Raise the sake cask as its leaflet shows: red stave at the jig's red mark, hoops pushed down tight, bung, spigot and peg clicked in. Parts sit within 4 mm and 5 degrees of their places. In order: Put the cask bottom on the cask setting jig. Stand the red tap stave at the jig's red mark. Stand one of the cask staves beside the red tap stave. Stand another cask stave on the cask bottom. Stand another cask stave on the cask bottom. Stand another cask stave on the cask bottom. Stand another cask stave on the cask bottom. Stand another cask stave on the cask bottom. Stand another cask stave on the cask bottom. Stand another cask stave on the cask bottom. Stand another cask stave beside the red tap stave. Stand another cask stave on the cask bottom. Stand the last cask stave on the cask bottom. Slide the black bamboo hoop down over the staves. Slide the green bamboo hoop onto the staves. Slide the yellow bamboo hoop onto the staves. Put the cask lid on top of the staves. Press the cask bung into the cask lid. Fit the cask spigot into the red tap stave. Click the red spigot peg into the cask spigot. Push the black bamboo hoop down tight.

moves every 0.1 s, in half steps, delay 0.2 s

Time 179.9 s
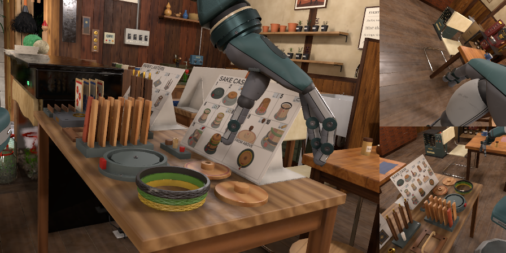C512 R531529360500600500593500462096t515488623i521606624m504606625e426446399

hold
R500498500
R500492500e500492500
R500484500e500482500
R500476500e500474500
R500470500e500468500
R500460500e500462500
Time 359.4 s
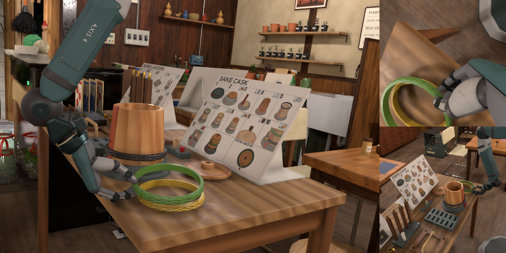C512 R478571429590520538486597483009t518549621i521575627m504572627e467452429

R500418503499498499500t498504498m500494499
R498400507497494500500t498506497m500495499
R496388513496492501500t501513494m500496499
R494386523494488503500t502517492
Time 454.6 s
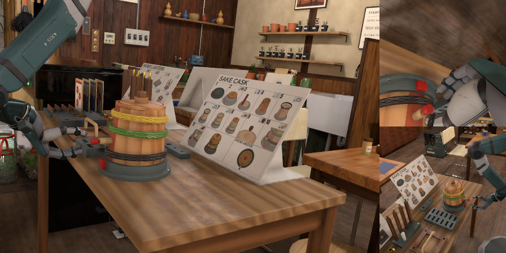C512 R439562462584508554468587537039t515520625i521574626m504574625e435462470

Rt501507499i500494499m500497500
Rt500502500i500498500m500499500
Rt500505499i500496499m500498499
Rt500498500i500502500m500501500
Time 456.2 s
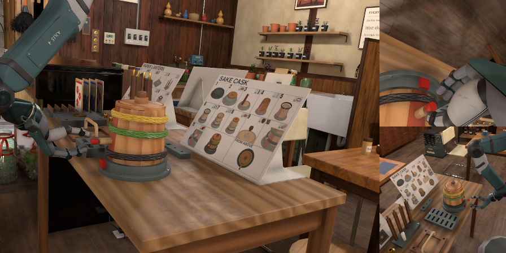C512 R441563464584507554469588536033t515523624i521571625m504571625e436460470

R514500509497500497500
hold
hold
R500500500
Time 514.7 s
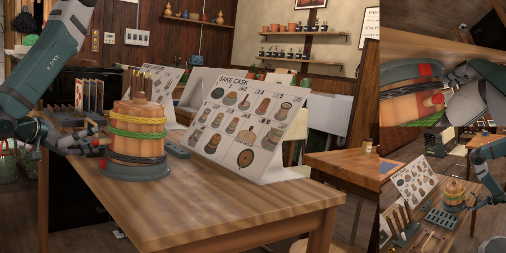C512 R447562468590488541477565572096t515488623i521605624m504606625e435472466

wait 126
R483498488493496504500
R465492478483492505500
R455480477477486500500
R454472481473480493500
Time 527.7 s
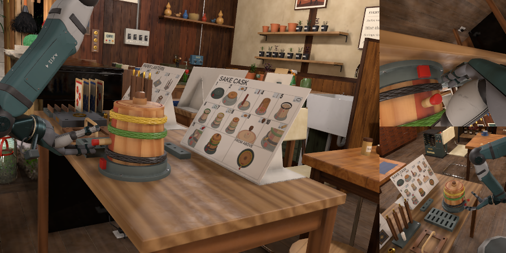C512 R445561466590491543474568569096t515488623i521606624m504606625e435471467

R458462491468476484500
R463458497469472477500
R473464501476476478500
R482474501483484486500
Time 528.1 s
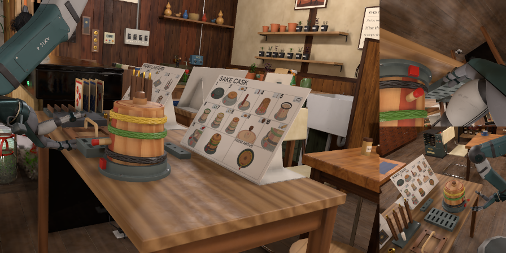C512 R435555464581495558471583548096t515488623i521606624m504606625e431465472

R492486500493492493500
hold
R500500500
R500500500500500500500
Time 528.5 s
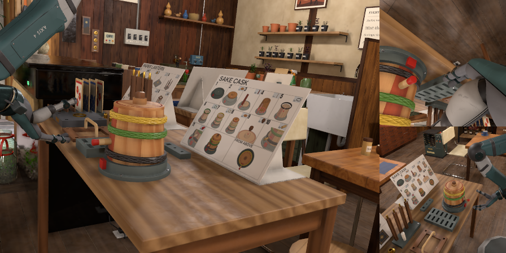C512 R431550464574495567474590536096t515488623i521606624m504606625e429461475

hold
hold
hold
hold
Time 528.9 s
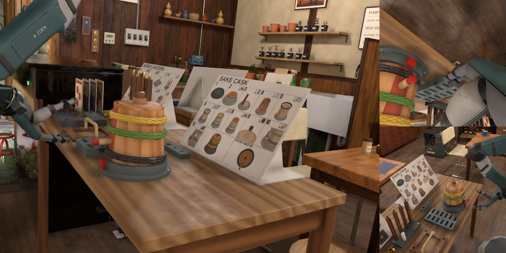C512 R431550464574495567474590536096t515488623i521606624m504606625e428461475

hold
hold
hold
hold
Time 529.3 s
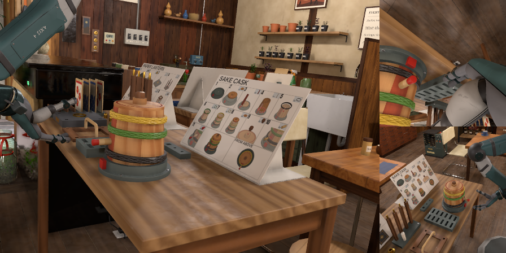C512 R431550464574495567474590536096t515488623i521606624m504606625e428461475

done
